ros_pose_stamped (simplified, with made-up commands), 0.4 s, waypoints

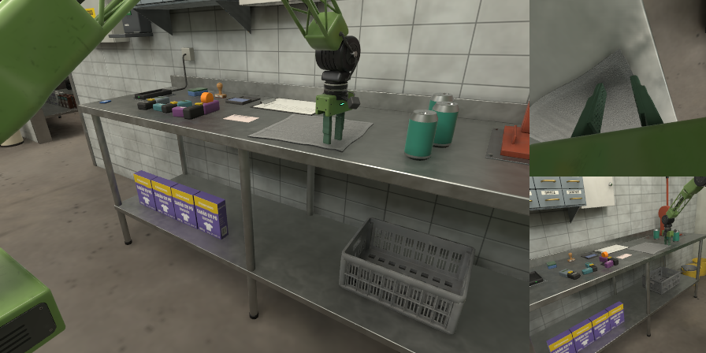R 926 -219 899, 0 0 -100, -96 27 0, 40. Camera 81 -566 1210, 74 52 -42, 56 -83 -3
pose: {position: {x: 0.9261, y: -0.2189, z: 0.8993}, orientation: {x: -0.605, y: 0.796, z: -0.002, w: 0.001}}
gripper: {position: 0.0404}

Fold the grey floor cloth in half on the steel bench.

pose: {position: {x: 0.9258, y: -0.2185, z: 0.8850}, orientation: {x: -0.605, y: 0.796, z: -0.002, w: 0.001}}
